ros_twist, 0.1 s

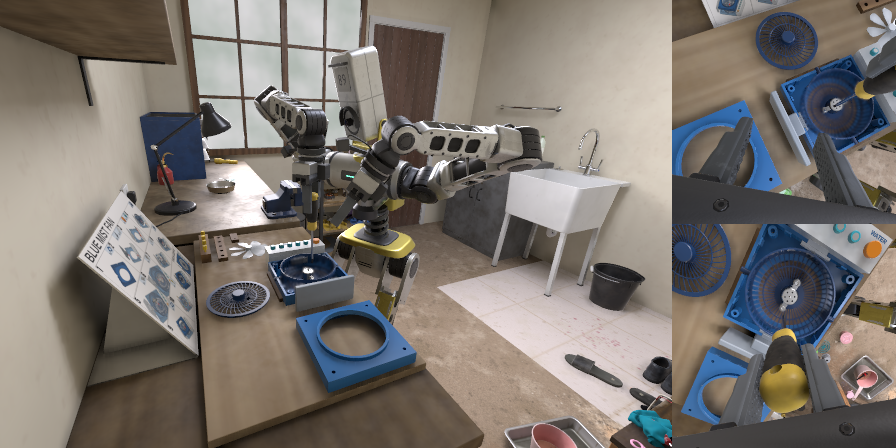R 379 33 256, 0 0 -100, -98 -20 0, 32. L 442 166 280, 21 -50 -84, -92 -38 0, 56. Base. Camera 990 535 514, -77 -53 -36, -58 82 3

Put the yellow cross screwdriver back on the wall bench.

right_twist: {linear: {x: 0.010, y: -0.054, z: 0.029}, angular: {x: 0.58, y: 0.00, z: -0.22}}
right_gripper: {position: 0.000}
left_twist: {linear: {x: -0.057, y: -0.227, z: -0.008}, angular: {x: -0.01, y: -0.01, z: -0.60}}
left_gripper: {position: 0.056}
cmd_vel: {linear: {x: 0.000, y: 0.000}, angular: {z: 0.00}}
